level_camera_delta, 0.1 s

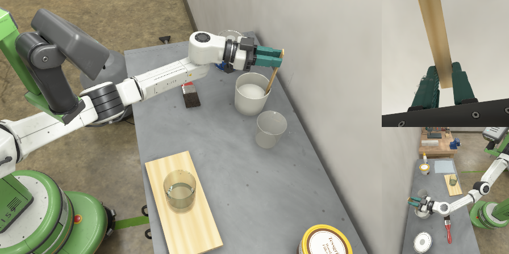R 249 646 682, 99 5 -15, 15 0 99, 24. Camera 872, 0 83 56, 100 0 0

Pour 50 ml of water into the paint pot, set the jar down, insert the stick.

R500501500500500500499
